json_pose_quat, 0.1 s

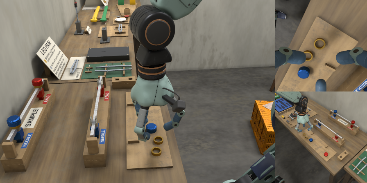R 464 7 75, -1 0 -100, 98 -21 -1, 52, tips 0 -34 135, 29 17 134, -29 17 134. Camera 617 491 477, -21 -84 -50, -97 26 -3
{"arm": {"position": [0.464, 0.007, 0.075], "rotation": [0.001, -0.777, -0.630, 0.004], "gripper": 0.052, "thumb": [0.000, -0.034, 0.135], "index": [0.029, 0.017, 0.134], "middle": [-0.029, 0.017, 0.134]}}

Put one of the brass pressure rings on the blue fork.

{"arm": {"position": [0.458, 0.015, 0.052], "rotation": [0.002, -0.776, -0.630, 0.003], "thumb": [0.000, -0.034, 0.134], "index": [0.030, 0.017, 0.135], "middle": [-0.030, 0.017, 0.135]}}
